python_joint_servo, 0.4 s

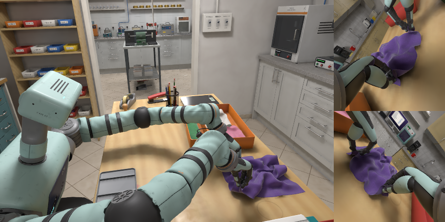R joints 128 48 -98 78 -116 64 -140, 709 -68 962, 11 1 -99, 98 15 11, 0, tips 14 35 106, 18 46 106, 4 41 107. L joints 104 39 -57 57 102 -79 26, 737 74 931, 1 -1 -100, -82 58 -2, 0, tips 13 -34 103, 17 -46 104, 4 -44 105. Torso joints 114. Base. Camera 430 -553 1448, 11 90 -41, 99 -13 -3
right.servo_j([2.228, 0.836, -1.712, 1.357, -2.030, 1.115, -2.448])
right.gripper.move(0.000)
right.move_thumb(0.014, 0.035, 0.106)
right.move_index(0.018, 0.046, 0.106)
right.move_middle(0.004, 0.041, 0.107)
left.servo_j([1.810, 0.681, -0.987, 0.990, 1.774, -1.370, 0.456])
left.gripper.move(0.000)
left.move_thumb(0.013, -0.034, 0.103)
left.move_index(0.017, -0.046, 0.104)
left.move_middle(0.004, -0.044, 0.105)
torso.move(0.114)
base.move(0.000, 0.000, 0.000)

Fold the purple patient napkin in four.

right.move_thumb(0.014, 0.053, 0.099)
right.move_index(0.017, 0.035, 0.102)
right.move_middle(0.004, 0.035, 0.104)
left.servo_j([1.825, 0.685, -0.983, 0.988, 1.787, -1.391, 0.464])
left.move_thumb(0.014, -0.042, 0.100)
left.move_index(0.017, -0.042, 0.103)
left.move_middle(0.004, -0.042, 0.104)
